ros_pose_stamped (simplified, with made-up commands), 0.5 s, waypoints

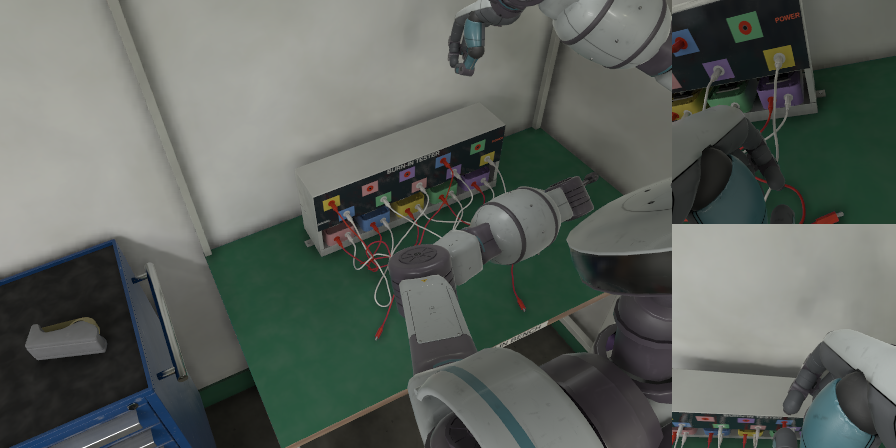R 706 -215 543, -6 33 -94, 93 -33 -17, 6, tips 24 39 133, 26 78 135, 9 54 93. L 619 -430 63, 6 -28 -96, -95 -32 3, 7, tips 24 -39 133, 26 -78 135, 9 -55 92. Base. Camera -124 405 1190, 64 -25 -73, -43 -90 -8
right_pose: {position: {x: 0.7055, y: -0.2154, z: 0.5434}, orientation: {x: -0.813, y: -0.557, z: -0.070, w: 0.155}}
right_gripper: {position: 0.0064}
right_thumb: {thumb_x: 0.0245, thumb_y: 0.0392, thumb_z: 0.1334}
right_index: {index_x: 0.0264, index_y: 0.0778, index_z: 0.1354}
right_middle: {middle_x: 0.0087, middle_y: 0.0542, middle_z: 0.0927}
left_pose: {position: {x: 0.6191, y: -0.4301, z: 0.0633}, orientation: {x: 0.806, y: -0.575, z: 0.105, w: 0.096}}
left_gripper: {position: 0.0072}
left_thumb: {thumb_x: 0.0239, thumb_y: -0.0387, thumb_z: 0.1334}
left_index: {index_x: 0.0263, index_y: -0.0779, index_z: 0.1354}
left_middle: {middle_x: 0.0087, middle_y: -0.0546, middle_z: 0.0924}
base: {forward: 0.0000, left: 0.0000, turn_left: 0.000}

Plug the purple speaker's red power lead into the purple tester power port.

right_pose: {position: {x: 0.7052, y: -0.2151, z: 0.5425}, orientation: {x: -0.813, y: -0.557, z: -0.070, w: 0.155}}
right_gripper: {position: 0.0066}
right_thumb: {thumb_x: 0.0240, thumb_y: 0.0384, thumb_z: 0.1333}
right_index: {index_x: 0.0266, index_y: 0.0779, index_z: 0.1352}
right_middle: {middle_x: 0.0087, middle_y: 0.0547, middle_z: 0.0923}
left_pose: {position: {x: 0.6199, y: -0.4377, z: 0.0276}, orientation: {x: 0.801, y: -0.580, z: 0.109, w: 0.096}}
left_gripper: {position: 0.0077}
left_index: {index_x: 0.0263, index_y: -0.0778, index_z: 0.1354}
left_middle: {middle_x: 0.0088, middle_y: -0.0547, middle_z: 0.0925}
